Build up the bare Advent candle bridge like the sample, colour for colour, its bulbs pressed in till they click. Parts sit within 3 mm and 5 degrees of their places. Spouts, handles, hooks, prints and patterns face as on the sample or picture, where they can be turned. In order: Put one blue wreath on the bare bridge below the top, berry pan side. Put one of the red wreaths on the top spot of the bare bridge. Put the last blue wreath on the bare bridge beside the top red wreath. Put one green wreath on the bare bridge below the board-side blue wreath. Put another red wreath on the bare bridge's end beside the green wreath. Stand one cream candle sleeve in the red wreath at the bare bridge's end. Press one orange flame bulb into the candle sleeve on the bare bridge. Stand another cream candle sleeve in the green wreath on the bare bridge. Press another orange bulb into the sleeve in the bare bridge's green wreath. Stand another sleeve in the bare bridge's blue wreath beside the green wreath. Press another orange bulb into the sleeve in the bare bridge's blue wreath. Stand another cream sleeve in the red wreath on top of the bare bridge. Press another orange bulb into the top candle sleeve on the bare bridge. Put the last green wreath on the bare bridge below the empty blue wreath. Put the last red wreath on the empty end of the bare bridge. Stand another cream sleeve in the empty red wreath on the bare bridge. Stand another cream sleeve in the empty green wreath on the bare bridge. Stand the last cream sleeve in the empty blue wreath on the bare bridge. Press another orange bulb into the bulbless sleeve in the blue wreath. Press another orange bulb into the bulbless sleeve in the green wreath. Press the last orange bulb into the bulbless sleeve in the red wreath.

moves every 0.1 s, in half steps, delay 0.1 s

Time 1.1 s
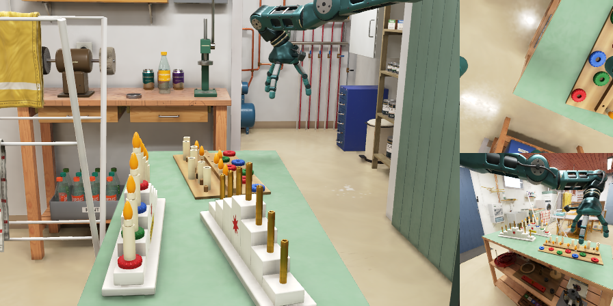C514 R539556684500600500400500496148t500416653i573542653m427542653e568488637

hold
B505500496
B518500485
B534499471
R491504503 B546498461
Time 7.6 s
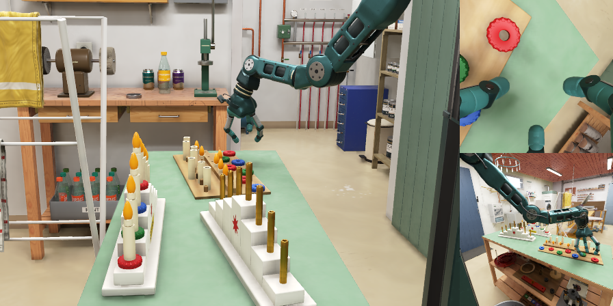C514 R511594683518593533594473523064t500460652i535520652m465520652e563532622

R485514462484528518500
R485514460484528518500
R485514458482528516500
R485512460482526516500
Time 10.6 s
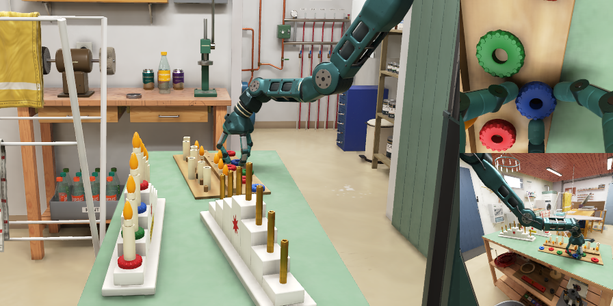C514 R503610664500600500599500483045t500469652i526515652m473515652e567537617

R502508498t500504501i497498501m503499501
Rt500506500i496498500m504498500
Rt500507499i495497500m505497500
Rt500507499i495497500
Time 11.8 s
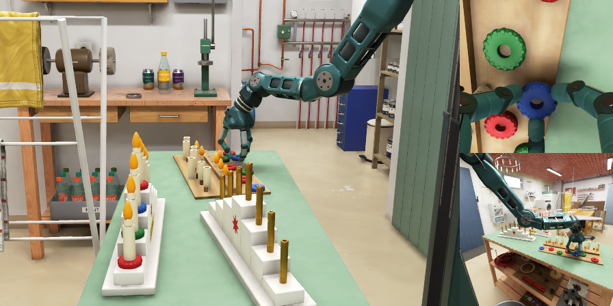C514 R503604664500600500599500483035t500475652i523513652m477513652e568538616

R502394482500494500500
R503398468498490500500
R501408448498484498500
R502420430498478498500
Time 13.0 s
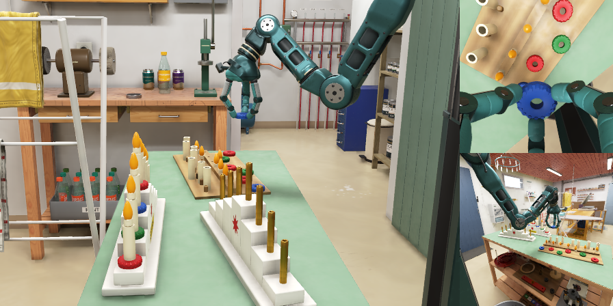C514 R506562618500600501594500533035t500475652i523513652m477513652e569544601

R505484392498466500500
R505484392498464500500
R505486392498464498500
R505488392498466498500
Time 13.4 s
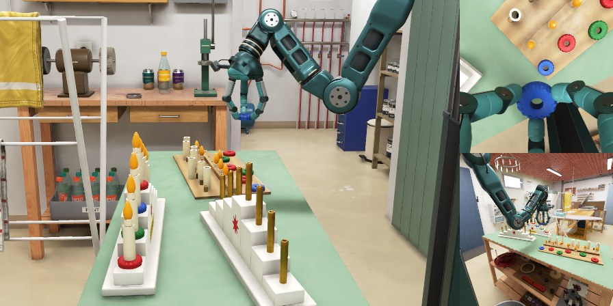C514 R507558592500600500581500559035t500475652i523513652m477513652e569545591

R505488392500466500500
R505490390500466500500
R505490390498466500500
R507492392498466500500
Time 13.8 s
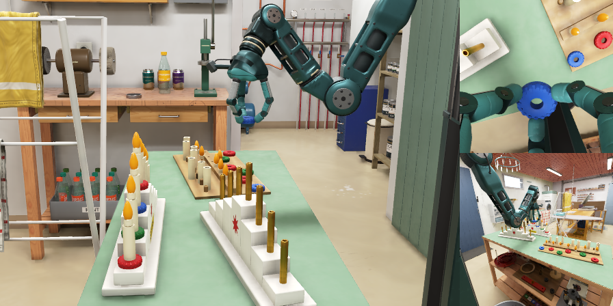C514 R508556572500600501566499575035t500475652i523513652m477513652e567545585

R505492392498466500500
R505492392498466500500
R505494392498466500500
R505494392498466500500
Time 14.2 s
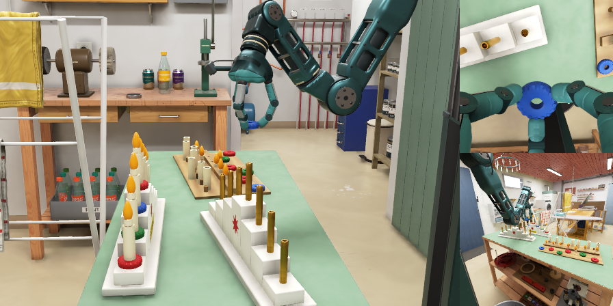C514 R509555546500600501542500591035t500475652i523513652m477513652e563542573

R507496392498466500500
R507496390498464500500
R505496390498464500500
R505498392500466500500
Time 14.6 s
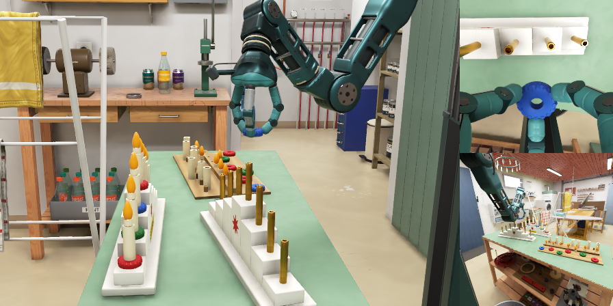C514 R510554523500600500517500599035t500475652i523513652m477513652e559538562

R505500392500466500500
R507502392498466500500
R505506392498466500500
R505512394498466502500
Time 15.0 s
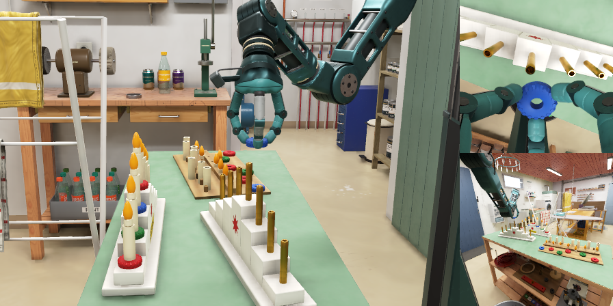C514 R511554502501600501495499600035t500475652i523513652m477513652e557533553

R504522408498470502500
R504532428498478500500
R503540458498486500500
R500542482
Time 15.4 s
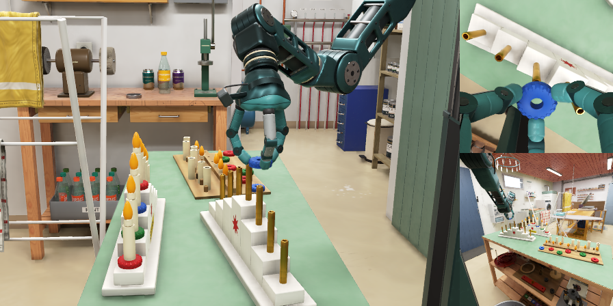C514 R512560484500600501476499597035t500475652i523513652m477513652e555525542

R500528498
R500510502
hold
hold
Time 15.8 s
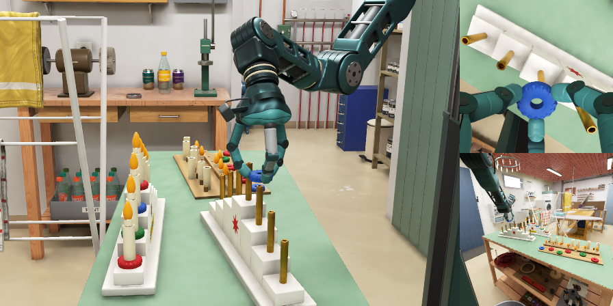C514 R513565483500600500474500597035t500475652i523513652m477513652e555525542

R498502504
R498506508498500500500
R500508510
R500506510
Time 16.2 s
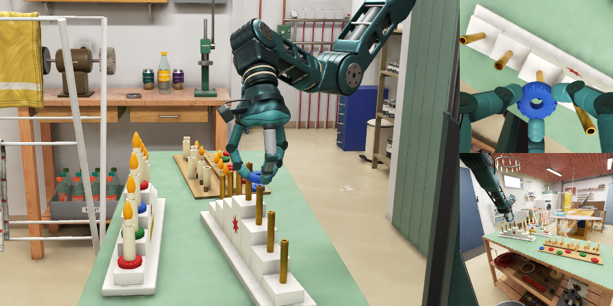C514 R512565484500600499474501597035t500475652i523513652m477513652e556526542

R500506508
R500508506
R500508502
R500508502500500502500
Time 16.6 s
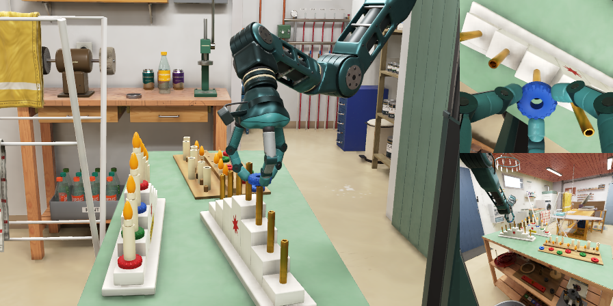C514 R512567486500600499474501597035t500475652i523513652m477513652e556527544

R500512502
R502518500
R500526500498500498500
R500534500496500498500
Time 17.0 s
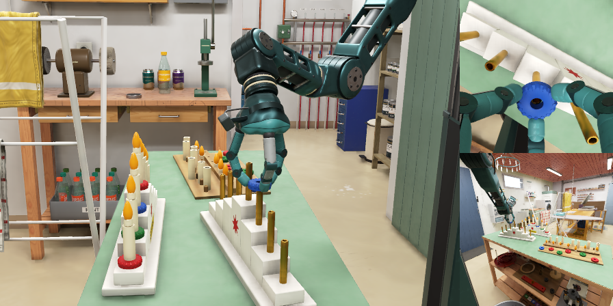C514 R512570486499600499474501597035t500475652i522513652m477513652e557528544

R500542502494500498500
R500548502492500498500
R498552502492500498500
R500550502492500500500
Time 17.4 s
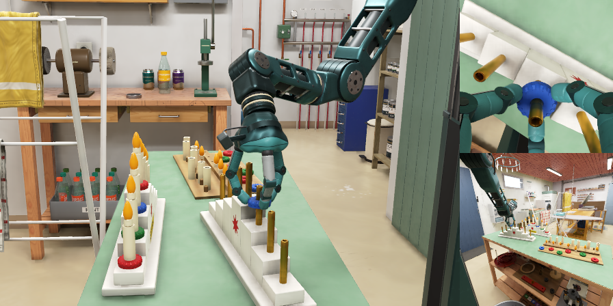C514 R512581486501600494474506596035t500475652i522513652m477513652e558531547

R500540502494500500500
R500528502
R500514500
hold
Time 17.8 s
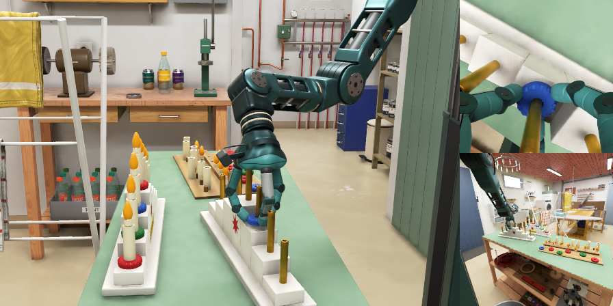C514 R512587486502600491474509596035t500475652i522513652m477513652e559532549

R500500500
hold
Rt500512496i486492494m514492494
R500502500t500504498i495497498m505497498
R500498500t500499500i501500500m499500500
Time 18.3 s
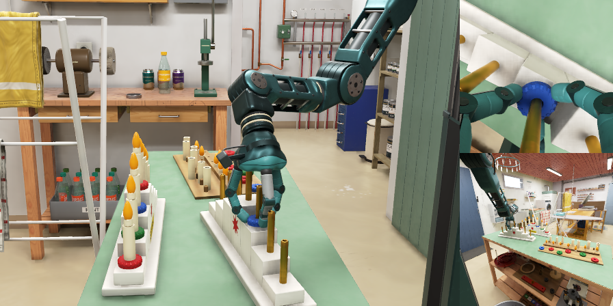C514 R512587486501600491474509596035t500475652i523513652m477513652e559532549

R500476500t500499500
R500448500t500499500i501501500m499501500
R500420504t500498500i502501500m498501500
R500402508t500494500i505503500m495503500
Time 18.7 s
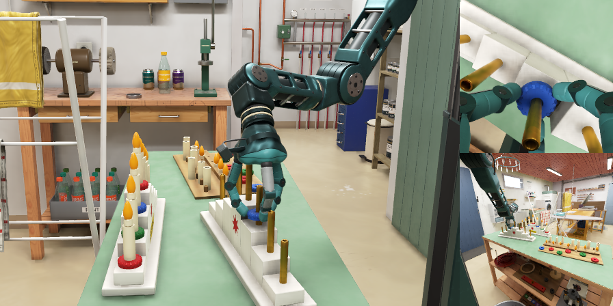C514 R512580486501600491474509596040t500473653i525514652m475514652e558532548

R498398520502504500500t500491500i507504500m493504500
R497406536502508498500
R499428560502512498500
R498450580502516500500
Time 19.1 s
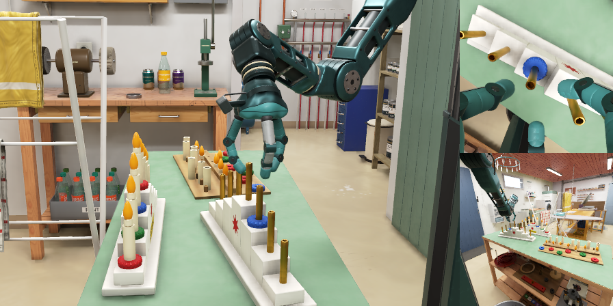C514 R512562490501600492477508597054t500464653i530518653m470518652e556530549

R498478598502520500500
R497496606502522498500
R497510610504522498500
R495518608504522500500
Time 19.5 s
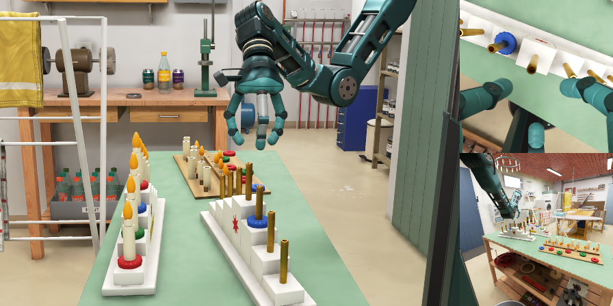C514 R511555509500600492491508599057t500463653i532518653m468518652e558536558

R495526606504522500500
R495530606502522498500
R497532606502520498500
R497534606504520500500
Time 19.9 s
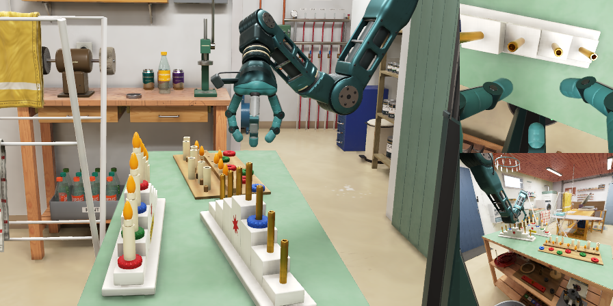C514 R511560532499600494507506600057t500463653i532518653m468518652e563542570

R495534604504522500500
R496536602504522500500
R496538602504520500500
R496540602504520498500
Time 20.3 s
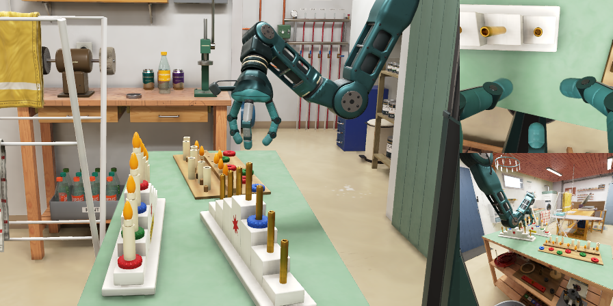C514 R510567555499600495522505597057t500463653i532518653m468518652e570546580

R496540602502522498500
R498542602502522500500
R497544602504520500500
R498544600504520498500
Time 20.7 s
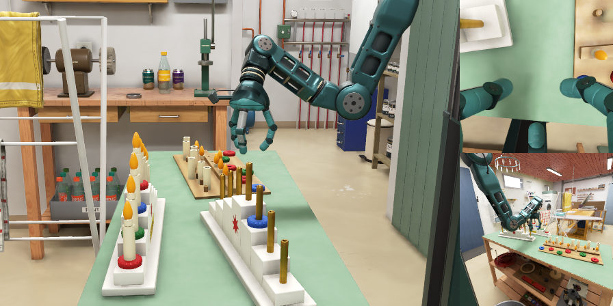C514 R509577579499600497539503592057t500463653i532518653m468518652e576548588

R496546598502520498500
R496548598502520500500
R496550598504520500500
R496554594504520500500
